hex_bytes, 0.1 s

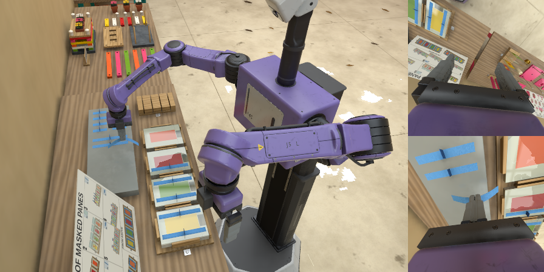R -322 962 1030, -1 100 0, 97 1 23, 1. L 45 631 416, 0 100 0, 50 0 -87, 94. Base. Camera 1054, 2 68 73, 100 -2 0

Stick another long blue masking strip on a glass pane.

7AA919800800800800FFF800800800800800800000800800800
